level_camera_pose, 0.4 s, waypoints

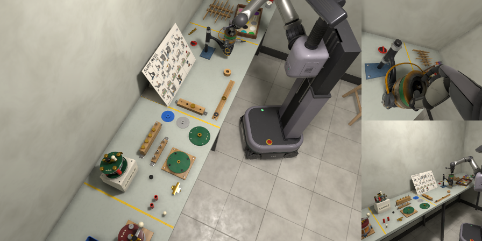R 306 1276 1351, 0 100 0, -8 0 100, 18, tips 14 18 91, 14 58 91, 5 38 52, -9 37 47. Base. Camera 1515, 0 87 50, 100 0 0
R576819588500600500492500600018t500500500i500500500m500500500r500500500 B500500500

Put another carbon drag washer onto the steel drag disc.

R576815583500600500487500599036t499488500i498515501m500500505r500498507
